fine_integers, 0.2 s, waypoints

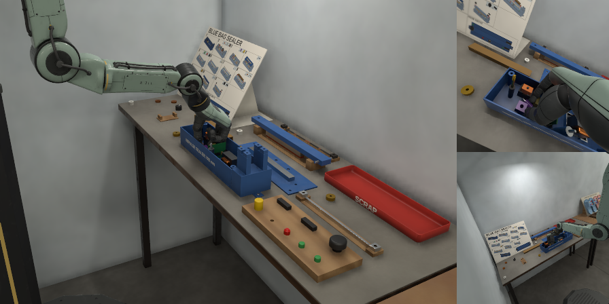R 506 21 35, -12 24 -96, 98 -10 -15, 5, tips 20 38 148, 21 74 150, 9 51 88, -13 48 80. Base. Camera -225 -1154 671, 51 74 -43, 83 -56 2
50612,2081,3480,-21546,-19073,-1017,544,1997,3827,14831,2090,7425,14995,885,5136,8820,-1323,4847,7993,0,0,0

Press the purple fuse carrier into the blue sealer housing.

51029,1919,2792,-21290,-18892,-928,2870,2100,2091,15065,2053,7469,15028,685,6337,9921,-1328,4849,8022,2,0,-2
